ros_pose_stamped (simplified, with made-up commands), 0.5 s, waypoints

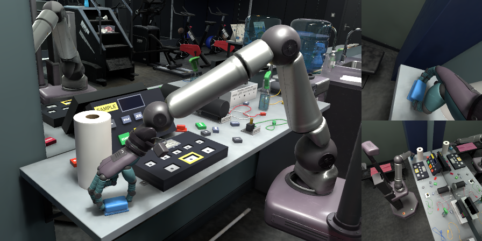R 445 441 28, 0 0 -100, 58 82 0, 54, tips 15 13 124, 24 81 125, 6 82 125, -10 40 66, -21 39 59. Base. Camera -30 942 514, 48 -80 -36, -85 -53 5
pose: {position: {x: 0.4451, y: 0.4407, z: 0.0280}, orientation: {x: 0.304, y: 0.953, z: 0.001, w: 0.001}}
gripper: {position: 0.0539}
thumb: {thumb_x: 0.0151, thumb_y: 0.0125, thumb_z: 0.1241}
index: {index_x: 0.0239, index_y: 0.0814, index_z: 0.1252}
middle: {middle_x: 0.0062, middle_y: 0.0816, middle_z: 0.1251}
ring: {ring_x: -0.0102, ring_y: 0.0399, ring_z: 0.0662}
little: {little_x: -0.0210, little_y: 0.0394, little_z: 0.0594}
base: {forward: 0.0000, left: 0.0000, turn_left: 0.000}

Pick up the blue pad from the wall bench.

pose: {position: {x: 0.4453, y: 0.4406, z: 0.0264}, orientation: {x: 0.304, y: 0.953, z: 0.001, w: 0.001}}
gripper: {position: 0.0371}
thumb: {thumb_x: 0.0158, thumb_y: 0.0212, thumb_z: 0.1241}
index: {index_x: 0.0229, index_y: 0.0763, index_z: 0.1252}
middle: {middle_x: 0.0062, middle_y: 0.0770, middle_z: 0.1241}
ring: {ring_x: -0.0101, ring_y: 0.0401, ring_z: 0.0611}
little: {little_x: -0.0202, little_y: 0.0404, little_z: 0.0545}
base: {forward: -0.0001, left: -0.0001, turn_left: 0.000}
